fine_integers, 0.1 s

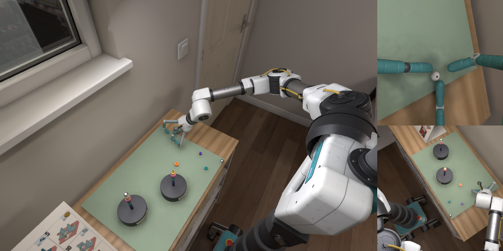R 622 -182 863, 52 19 -83, 68 -67 28, 28, tips 0 -20 167, 17 10 168, -18 10 167. Camera 155 366 1763, 35 -56 -75, -82 -57 4
62178,-18218,86332,26810,12463,8958,2771,0,-2008,16733,1744,992,16753,-1793,1019,16733

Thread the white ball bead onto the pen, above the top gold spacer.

62244,-18244,86217,26798,12457,8970,2639,0,-1860,16731,1592,937,16757,-1681,965,16757
